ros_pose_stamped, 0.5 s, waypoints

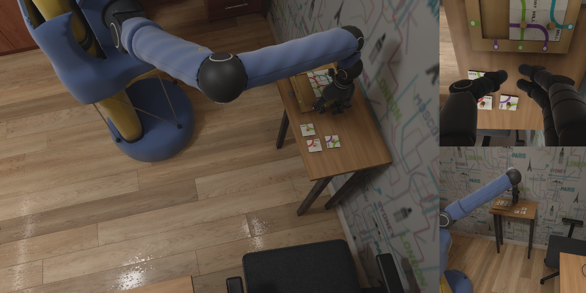R 623 -757 846, 0 1 -100, 96 -28 0, 17, tips 0 -21 177, 15 19 178, -15 18 178. Base. Camera 5 -1180 1994, 14 38 -91, 89 -45 -5
pose: {position: {x: 0.6231, y: -0.7570, z: 0.8464}, orientation: {x: -0.801, y: -0.599, z: -0.004, w: 0.002}}
gripper: {position: 0.0167}
thumb: {thumb_x: 0.0000, thumb_y: -0.0206, thumb_z: 0.1766}
index: {index_x: 0.0152, index_y: 0.0189, index_z: 0.1783}
middle: {middle_x: -0.0152, middle_y: 0.0183, middle_z: 0.1779}
base: {forward: 0.0000, left: 0.0000, turn_left: 0.000}

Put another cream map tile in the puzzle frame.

pose: {position: {x: 0.5886, y: -0.8544, z: 0.8456}, orientation: {x: -0.805, y: -0.593, z: 0.000, w: 0.001}}
gripper: {position: 0.0169}
thumb: {thumb_x: 0.0000, thumb_y: -0.0203, thumb_z: 0.1773}
index: {index_x: 0.0152, index_y: 0.0189, index_z: 0.1784}
middle: {middle_x: -0.0152, middle_y: 0.0186, middle_z: 0.1775}
base: {forward: 0.0004, left: 0.0000, turn_left: 0.001}
